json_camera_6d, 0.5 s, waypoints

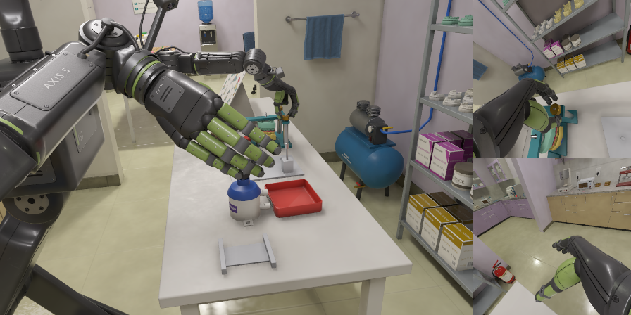R 18 -28 474, 74 45 50, 36 36 -86, 96, tips 15 -12 123, 21 106 124, 4 106 125, -13 107 122, -28 104 102. L 171 -148 1226, 9 91 40, -84 28 -45, 31, tips 15 -24 124, 25 -69 125, 6 -70 125, -9 -40 66, -21 -39 60. Base. Camera 497, -6 -91 -41
{"right": {"position": [0.018, -0.028, 0.474], "rotation": [0.563, -0.819, -0.105, 0.363, 0.360, -0.859], "gripper": 0.096, "thumb": [0.015, -0.012, 0.123], "index": [0.021, 0.106, 0.124], "middle": [0.004, 0.106, 0.125], "ring": [-0.013, 0.107, 0.122], "little": [-0.028, 0.104, 0.102]}, "left": {"position": [0.171, -0.148, 1.226], "rotation": [0.528, 0.299, -0.795, -0.845, 0.283, -0.454], "gripper": 0.031, "thumb": [0.015, -0.024, 0.124], "index": [0.025, -0.069, 0.125], "middle": [0.006, -0.070, 0.125], "ring": [-0.009, -0.040, 0.066], "little": [-0.021, -0.039, 0.060]}, "base": [0.000, 0.000, 0.000]}

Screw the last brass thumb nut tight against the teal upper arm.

{"right": {"position": [0.018, -0.028, 0.474], "rotation": [0.563, -0.820, -0.107, 0.363, 0.361, -0.859], "gripper": 0.096, "thumb": [0.015, -0.012, 0.123], "index": [0.021, 0.106, 0.124], "middle": [0.004, 0.106, 0.125], "ring": [-0.013, 0.107, 0.122], "little": [-0.028, 0.104, 0.102]}, "left": {"position": [0.171, -0.146, 1.226], "rotation": [0.527, 0.299, -0.795, -0.845, 0.283, -0.454], "gripper": 0.020, "thumb": [0.015, -0.025, 0.125], "index": [0.024, -0.060, 0.125], "middle": [0.006, -0.062, 0.125], "ring": [-0.009, -0.040, 0.066], "little": [-0.021, -0.039, 0.060]}, "base": [0.000, 0.000, 0.000]}
